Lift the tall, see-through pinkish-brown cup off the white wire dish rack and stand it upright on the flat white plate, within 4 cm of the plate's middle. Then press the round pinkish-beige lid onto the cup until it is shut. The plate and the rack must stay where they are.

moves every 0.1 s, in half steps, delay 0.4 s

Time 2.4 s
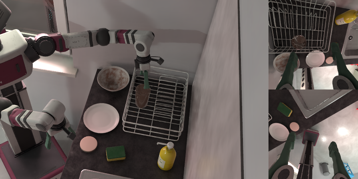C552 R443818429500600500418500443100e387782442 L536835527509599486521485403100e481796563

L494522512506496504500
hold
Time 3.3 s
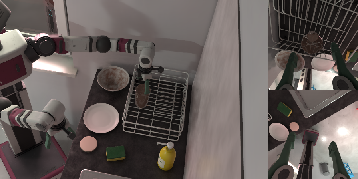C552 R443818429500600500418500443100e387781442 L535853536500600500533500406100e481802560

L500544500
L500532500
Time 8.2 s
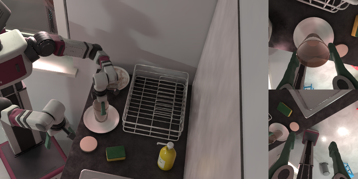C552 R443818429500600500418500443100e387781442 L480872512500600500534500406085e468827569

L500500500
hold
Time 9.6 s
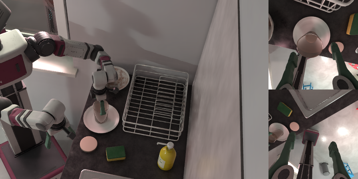C552 R443818430500600500418500443100e387781442 L477862505499600498536499407099e471826562

L470548420492486508500
L478574438504486506500
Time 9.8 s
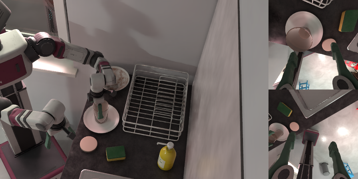C552 R443818429500600500418500443100e387781442 L473861494496600491541493409099e470831553

L484590458514488504500
L488594470516490500500
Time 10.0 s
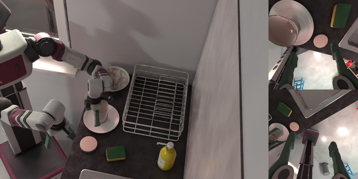C552 R443818429500600500418500443100e387781442 L469863483493599485546490412099e467837544

L492580480510492500500
L494558488502494500500
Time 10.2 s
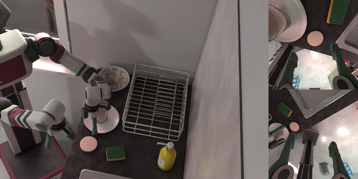C552 R443818429500600500418500443100e387781442 L467871476491599486551493414099e461843537

L498532496500496500500
hold
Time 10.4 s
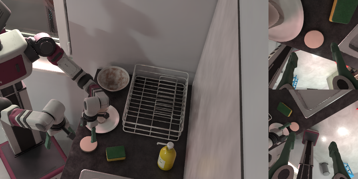C552 R443818429500600500418500443100e387781442 L465882472490599492554499416099e455847531

hold
hold
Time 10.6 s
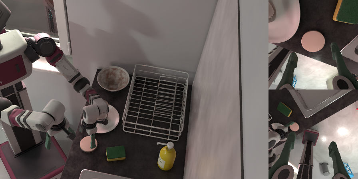C552 R443818429500600500418500443100e387781442 L465889471490599494556500417099e452849530

L502524500
L502544500
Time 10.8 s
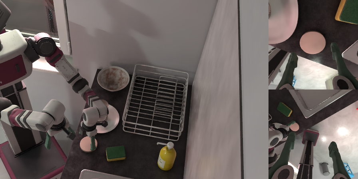C552 R443818429500600500418500443100e387781442 L464890471490599494557501418099e452849530

L500544500
L500534502
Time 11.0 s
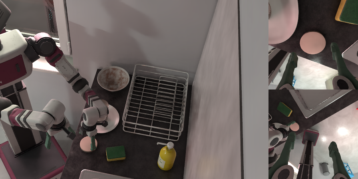C552 R443818429500600500418500443100e387781442 L465890471490599493557500418099e452849530

L500518502
hold
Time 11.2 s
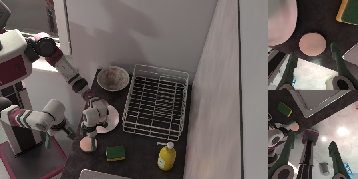C552 R443818429500600500418500443100e387781442 L465895471490599494557501418099e451850530

hold
L500500500500500500470
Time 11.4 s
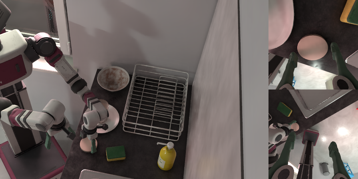C552 R443818429500600500418500443100e387781442 L465899471490599494557501418099e449851530

hold
hold
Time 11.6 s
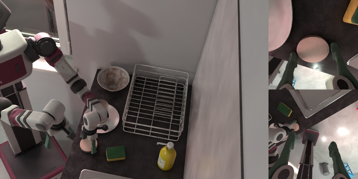C552 R443818429500600500418500443100e387781442 L465899471490599494557501418099e449851530

hold
hold
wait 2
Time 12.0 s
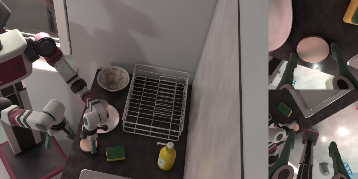C552 R443818429500600500418500443100e387781442 L465899471490599494557501418098e449851530

hold
hold
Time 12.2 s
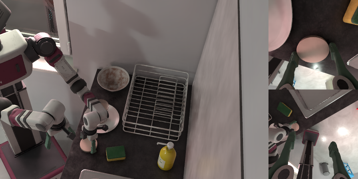C552 R443818429500600500418500443100e387781442 L465899471490599493557500418090e449851530

hold
hold
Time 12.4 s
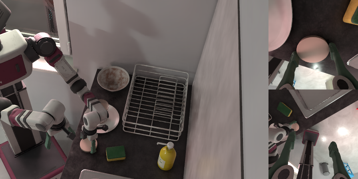C552 R443818429500600500418500443100e387781442 L465899471490599493557500418089e449851530

hold
L502472504
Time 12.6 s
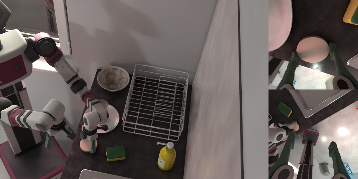C552 R443818429500600500418500443100e387781442 L465899471490599493557500418089e449851530

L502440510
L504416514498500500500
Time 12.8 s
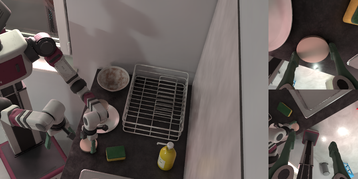C552 R443818429500600500418500443100e387781442 L465899471490599493557500418089e449851530

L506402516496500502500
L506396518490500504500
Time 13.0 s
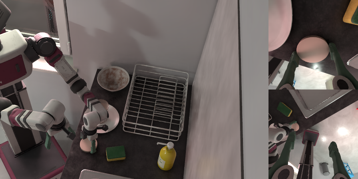C552 R443818429500600500418500443100e387781442 L465897471490599493557500418089e450850531

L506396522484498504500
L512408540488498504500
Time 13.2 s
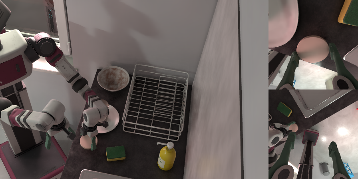C552 R443818429500600500418500443100e387781442 L466888473490599492557499418090e453848532

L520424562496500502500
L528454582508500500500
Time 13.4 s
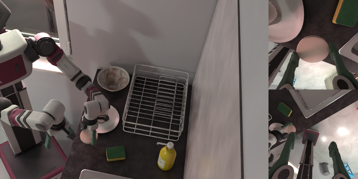C552 R443818429500600500418500443100e387781442 L466876474490599488557496418090e459844535

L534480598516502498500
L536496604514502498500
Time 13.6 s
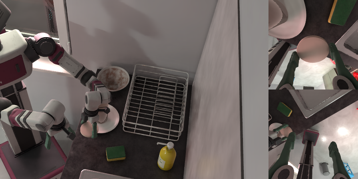C552 R443818429500600500418500443100e387781442 L468866478489598483558492419090e465839540

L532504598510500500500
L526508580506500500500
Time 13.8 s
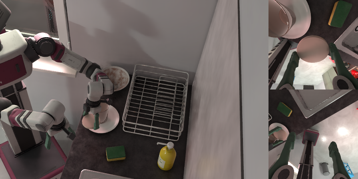C552 R443818429500600500418500443100e387781442 L471860487489598485558494419090e470833548

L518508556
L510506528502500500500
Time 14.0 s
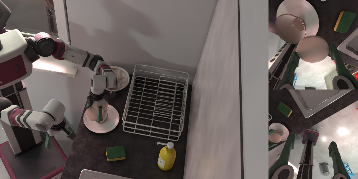C552 R443818429500600500418500443100e387781442 L475859499490599490557497418090e472826559

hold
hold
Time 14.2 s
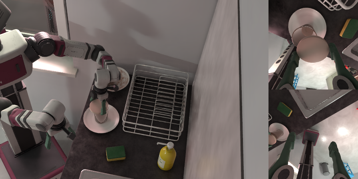C552 R443818430500600500418500443100e387781442 L478861510490599493557499418089e472820569

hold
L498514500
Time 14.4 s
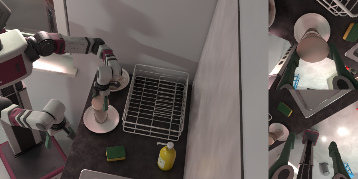C552 R443818430500600500418500443100e387781442 L479861512490599493557500418089e472817572

L498526500
L498524500
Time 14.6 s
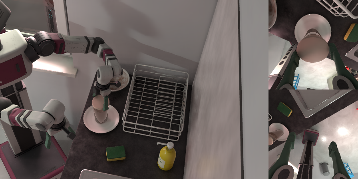C552 R443818429500600500418500443100e387781442 L479861511490599493557500418089e472817572

L500518500
L500518500
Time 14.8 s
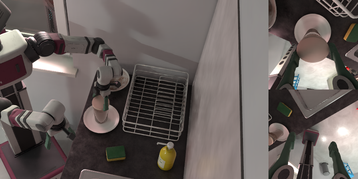C552 R443818429500600500418500443100e387781442 L479862511490599493557500418089e472818572

L498518500
L498514500
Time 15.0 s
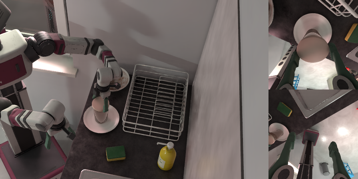C552 R443818429500600500418500443100e387781442 L479865511490599493557500418089e471820572

L500510500
R500500500 L500516500
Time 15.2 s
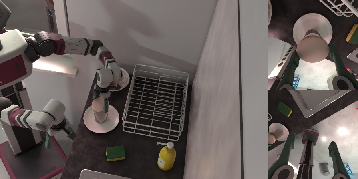C552 R443818429500600500418500443100e387781442 L479867511490599493557500418089e470822572

L502518500
L502518500
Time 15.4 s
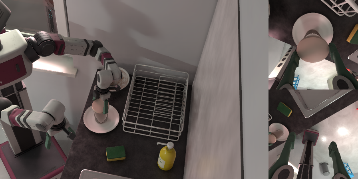C552 R443818429500600500418500443100e387781442 L479868511490599493557500418089e470823572

hold
hold
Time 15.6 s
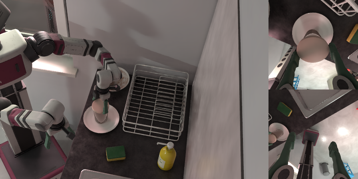C552 R443818429500600500418500443100e387781442 L479869511491599493557500418089e469823572

hold
L502508502
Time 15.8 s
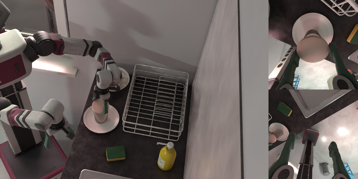C552 R442818429500600500418500443100e387782442 L479869511491599494557500418089e469823571

L502502502498500502511
L500500500
hold
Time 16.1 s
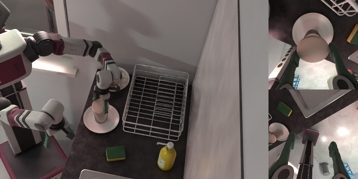C552 R442818429500600500418500443100e387782442 L479869511490599494557500418089e469823571

hold
hold
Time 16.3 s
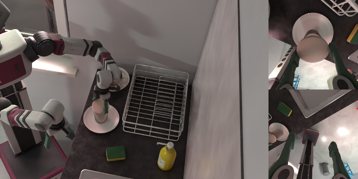C552 R443818429500600500418500443100e387782442 L479869512490599493557500418089e470823572

hold
L500496500
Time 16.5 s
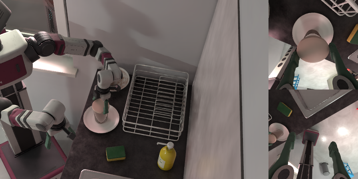C552 R443818429500600500418500443100e387782442 L479869511489599493557500418096e470823572

L502476500
L500452500
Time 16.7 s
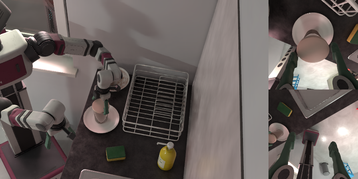C552 R443818429500600500418500443100e387781442 L479869511490599493557500418100e469823572

L500430500
L498420500
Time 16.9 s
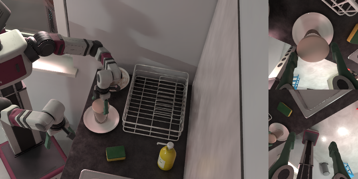C552 R443818429500600500418500443100e387781442 L479868511490599493557500418100e470822572

L498430500
L500450500
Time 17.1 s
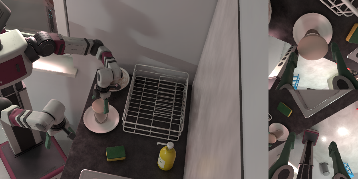C552 R443818429500600500418500443100e387781442 L479863511490599493557500418100e471818572

L500476500
L500494500
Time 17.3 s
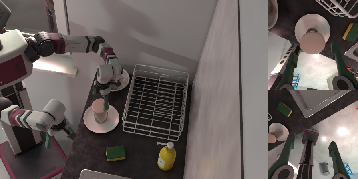C552 R443818429500600500418500443100e387781442 L479854511490599493557500418100e474812572

L500500500500500500500
hold
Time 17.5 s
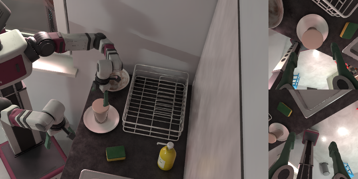C552 R443818429500600500418500443100e387782442 L479848511490599493557500418100e475807572

hold
hold
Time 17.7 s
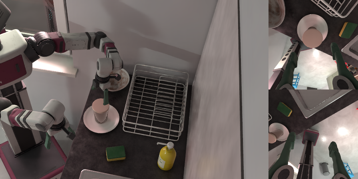C552 R443818429500600500418500443100e387782442 L479847511490599493557500418100e475807572

hold
hold
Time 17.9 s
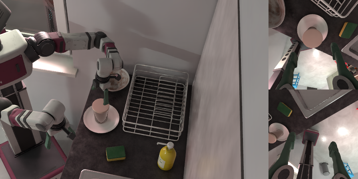C552 R443818429500600500418500443100e387782442 L479847511490599493557500418100e476807572

hold
hold
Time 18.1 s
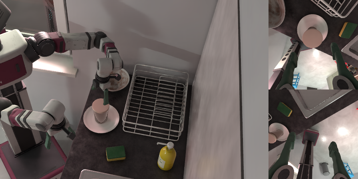C552 R443818429500600500418500443100e387782442 L479847511490599493557500418100e475807572

hold
hold
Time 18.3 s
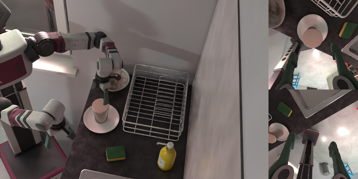C552 R443818429500600500418500443100e387782442 L479847511490599493557500418100e475807572

hold
hold
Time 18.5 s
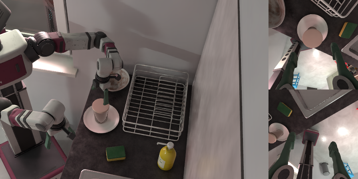C552 R443818429500600500418500443100e387782442 L479847511490599493557500418100e475807572

done
